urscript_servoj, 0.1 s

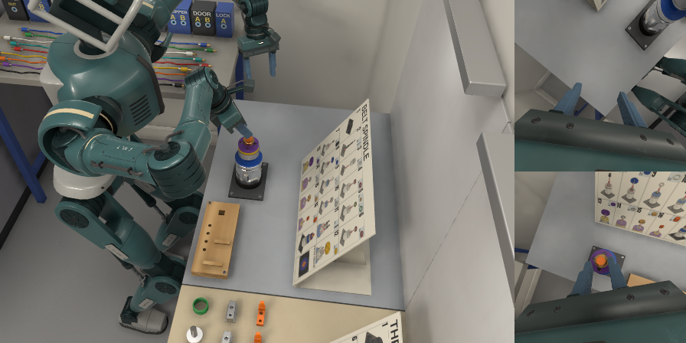R joints 114 28 -98 129 -100 70 75, 377 -11 214, 43 25 -87, 51 -86 1, 28. L joints 108 74 -99 124 -79 79 -10, 386 259 181, 13 -22 -97, -87 -50 0, 66. Torso joints 373. Base. Camera 517 -911 1103, -8 65 -76, 99 13 1
servoj([1.9921, 0.4934, -1.7081, 2.2536, -1.7450, 1.2283, 1.3063]) # right
rq_move(190) # right
servoj([1.8903, 1.2837, -1.7360, 2.1579, -1.3713, 1.3855, -0.1781]) # left
rq_move(103) # left
set_torso([0.373])
set_base([0.000, 0.000, 0.0000])

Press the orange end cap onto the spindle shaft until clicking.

servoj([2.0504, 0.5576, -1.6431, 2.3653, -1.6603, 1.2747, 1.3453]) # right
